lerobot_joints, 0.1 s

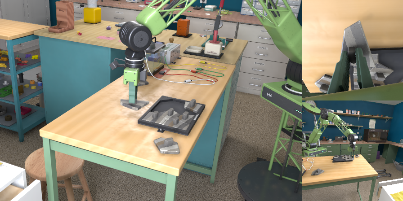R joints -5 44 85 0 51 36, 957 81 73, 0 0 -100, -52 -85 0, 14. Torso joints 588. Base. Camera 1306 1069 554, -36 -84 -41, -93 37 6
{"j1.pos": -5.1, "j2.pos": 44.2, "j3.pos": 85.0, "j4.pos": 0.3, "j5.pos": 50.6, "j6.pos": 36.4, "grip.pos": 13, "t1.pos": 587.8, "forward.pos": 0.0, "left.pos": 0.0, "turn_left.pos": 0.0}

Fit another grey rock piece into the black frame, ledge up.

{"j1.pos": -4.7, "j2.pos": 41.8, "j3.pos": 90.5, "j4.pos": -0.1, "j5.pos": 48.0, "j6.pos": 16.3, "grip.pos": 8, "t1.pos": 587.8, "forward.pos": 0.1, "left.pos": 0.1, "turn_left.pos": 0.0}
